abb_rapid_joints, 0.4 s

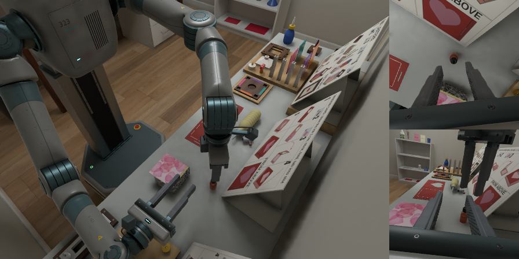R joints 39 20 -4 62 -76 97 -80, 686 -171 124, -1 100 -9, 100 1 0, 48. L joints 89 -5 -92 47 90 -87 -89, 733 -76 124, 0 0 -100, 62 -78 0, 48. Torso joints 676. Base. Camera 912 -397 778, -39 49 -78, 80 60 -2
T_ROB_R: MoveAbsJ [39.0,19.5,-3.8,61.7,-76.0,97.3,-79.7], vmax, fine, tool0;
T_ROB_R: g_MoveTo 48.0;
T_ROB_L: MoveAbsJ [88.6,-4.7,-92.1,47.3,90.2,-87.1,-89.4], vmax, fine, tool0;
T_ROB_L: g_MoveTo 48.0;
Set_torso [676.4];
Set_base [0.0,0.0,0.0];

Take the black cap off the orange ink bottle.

T_ROB_R: MoveAbsJ [39.1,19.5,-3.8,61.6,-76.1,97.3,-79.7], vmax, fine, tool0;
T_ROB_L: MoveAbsJ [84.9,-6.1,-94.9,44.1,89.7,-83.4,-91.0], vmax, fine, tool0;
T_ROB_L: g_MoveTo 45.0;
Set_base [0.1,0.0,0.0];
